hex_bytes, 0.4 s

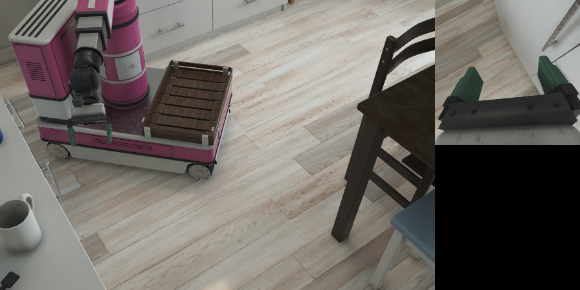R -374 978 973, 14 59 -80, -98 -6 -21, 94. Camera 1733, 0 72 70, 100 0 0

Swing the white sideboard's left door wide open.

769ABB8F771292A986000
